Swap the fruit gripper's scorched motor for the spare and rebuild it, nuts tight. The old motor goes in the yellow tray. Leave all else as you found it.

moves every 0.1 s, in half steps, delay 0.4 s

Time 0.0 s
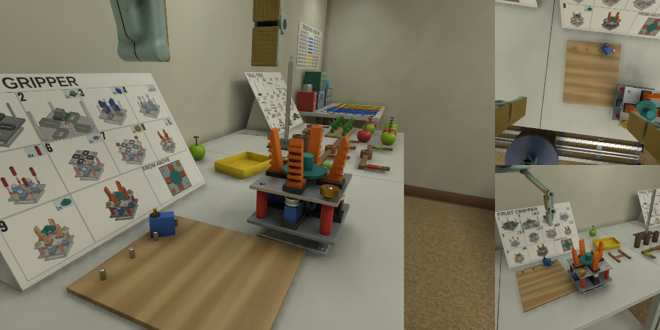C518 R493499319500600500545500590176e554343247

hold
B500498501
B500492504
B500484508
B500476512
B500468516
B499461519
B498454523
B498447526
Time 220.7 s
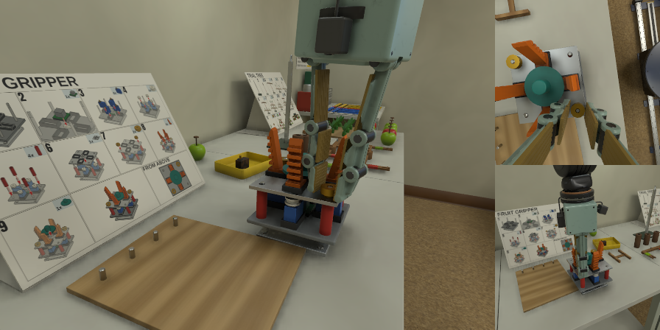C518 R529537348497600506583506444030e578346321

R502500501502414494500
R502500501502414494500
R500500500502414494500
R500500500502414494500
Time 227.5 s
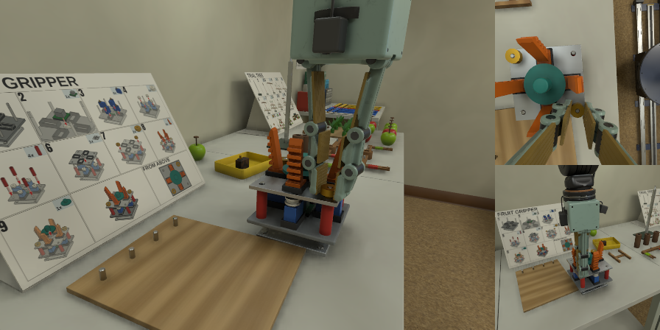C518 R529537348500600500568500426024e578348325

R500500500500558500500
R500500500500524500500
hold
hold
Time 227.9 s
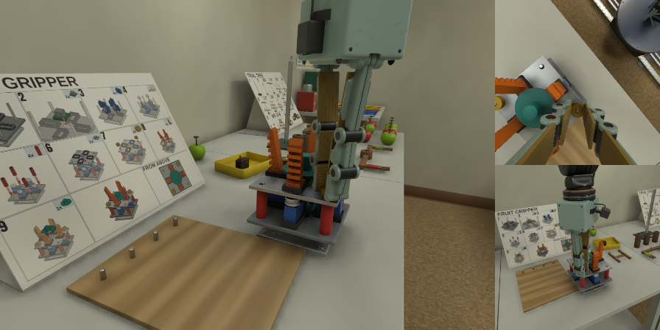C518 R529537348500600500512500401024e578348325

R500500500500496500510
R500500500502486501506
R501500498507450501500
R501500498514416501500
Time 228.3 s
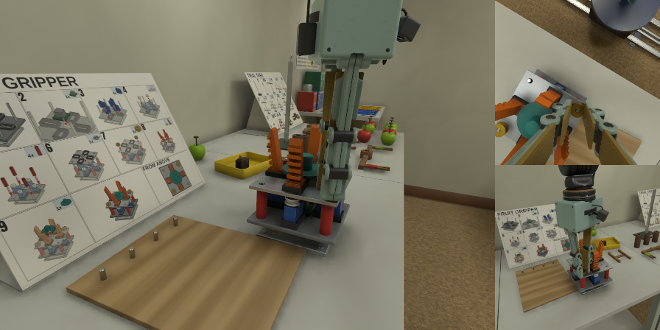C518 R529537348500600500494500400024e578348325

R501500496513404500500
R500498497507408498500
R500500500502412494500
R500500500502414494500
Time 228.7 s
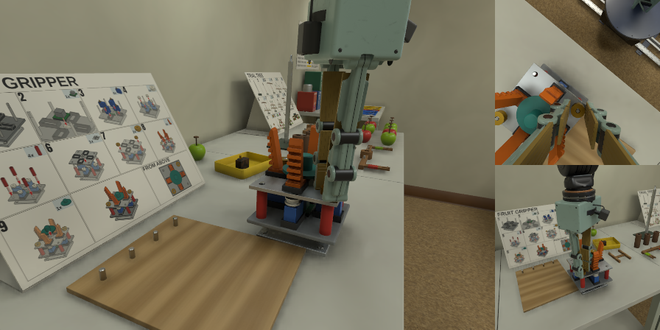C518 R529537348499600504526504403030e578347323

R500500500502414494500
R500500500502414494500
R502500501502416494500
R502502501502416494500
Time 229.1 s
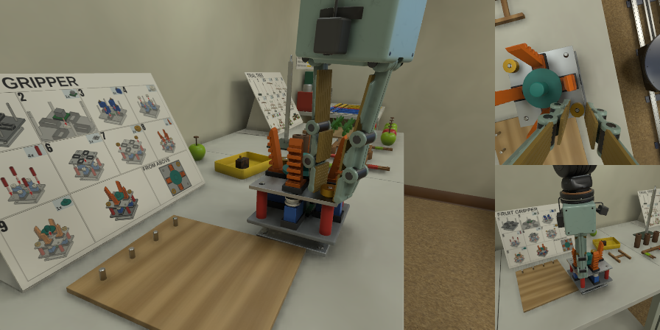C518 R529537348497600507579506439030e578346321

R500500500502414494500
R500500500502414494500
R500500500502416494500
R500500500502418494500
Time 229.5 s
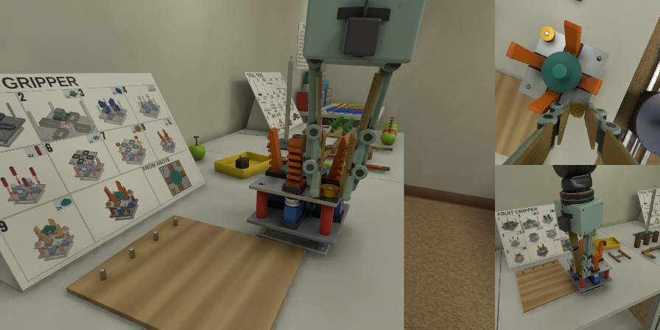C518 R529537348497600507600503496030e578346321

R500500500502418494500
R500500500502418494500
R500500500502418494500
R500500500502418494500
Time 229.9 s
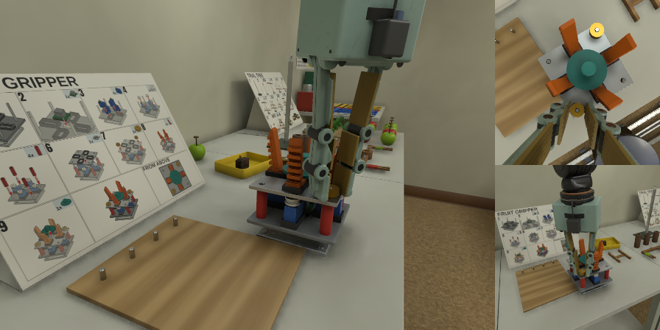C518 R529537348497600507584498555030e578347321

R500500500502416494500
R500500500502416494500
R500500500501418496500
R500500500501418496500
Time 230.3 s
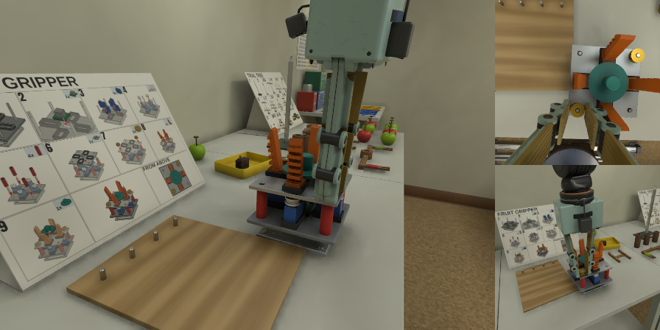C518 R529537348498600507538495592030e578347321

R500500500502418494500
R500500500502416494500
R500500500502416494500
R500500500502416494500
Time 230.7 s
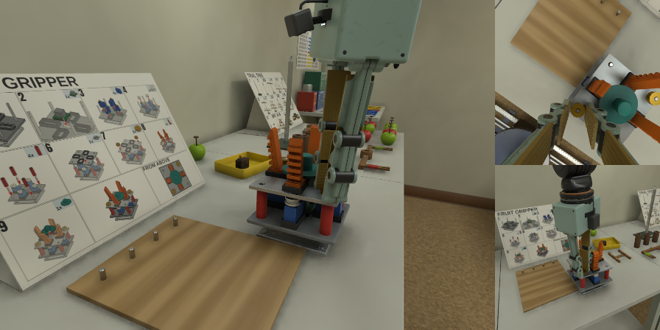C518 R529537348497600507479493598030e578346322

R500500500502418494500
R500500500499424494500
R499500502495436496500
R499500502493446497500
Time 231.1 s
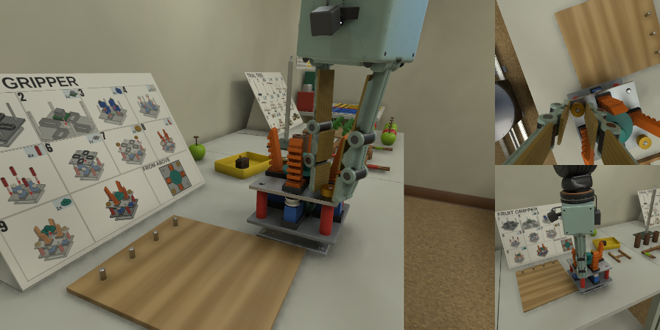C518 R529537348498600507427494568030e578347321

R500500503491450495500
R499500502493458497500
R497500500496476499500
R501500498498492499500
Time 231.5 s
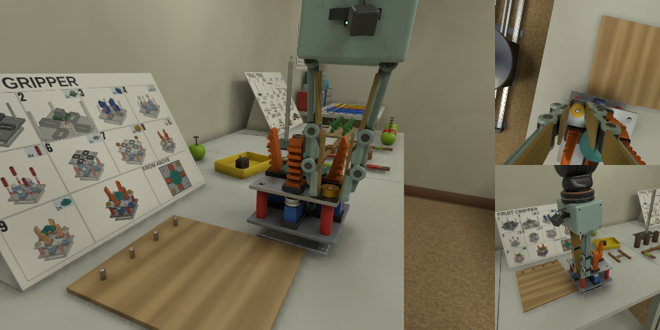C518 R529537348498600504403497526030e578347323

hold
hold
R499498502500504500470
R499498502500514500500
